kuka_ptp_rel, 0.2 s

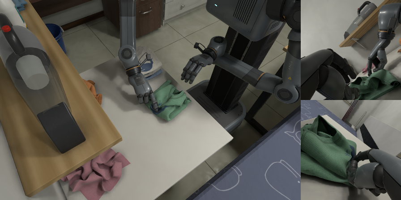R joints 71 50 -107 88 -9 20 76, 526 -4 739, 3 22 -97, 16 96 23, 0, tips 35 77 94, 30 110 120, 6 40 65, -13 37 59. L joints 2 28 -82 112 -80 -97 96, 342 29 807, 73 18 -66, -63 -17 -75, 19, tips 17 -29 123, 25 -64 124, 6 -64 125, -14 -65 121. Torso joints 581. Base. Camera 816 426 1496, -33 -47 -82, -82 58 0

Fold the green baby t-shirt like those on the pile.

L: PTP_REL {A1 -0.16, A2 3.65, A3 0.06, A4 5.48, A5 0.71, A6 1.47, A7 -1.96}
L: GRIP(19.8)
L: SET_index({index_x 0.1, index_y -0.9, index_z 0.0})
L: SET_middle({middle_x 0.0, middle_y -1.8, middle_z 0.0})
L: SET_ring({ring_x -0.2, ring_y -1.7, ring_z 0.1})
